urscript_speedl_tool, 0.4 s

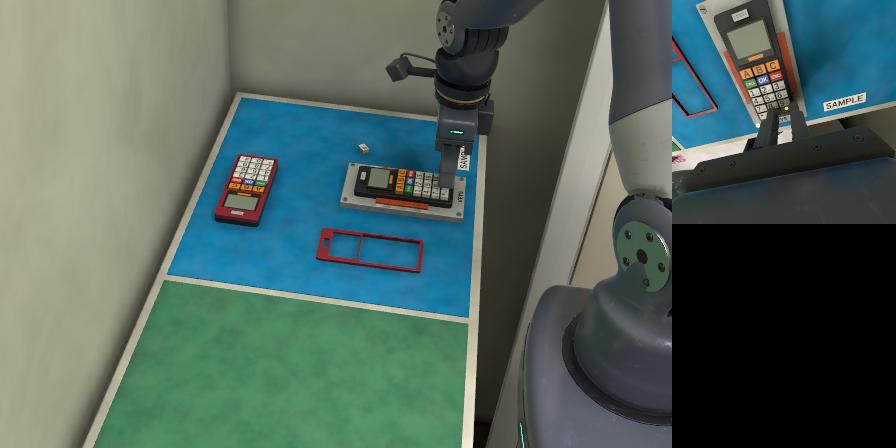R 183 734 941, 0 100 0, 13 0 99, 19. Base. Camera 772, 3 66 75, 100 -5 0

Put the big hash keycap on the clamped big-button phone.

speedl(in_tool([0.099, 0.066, -0.032, 0.02, 0.01, -0.54]), a=5)
rq_move(195)
set_base([0.000, 0.000, 0.000])
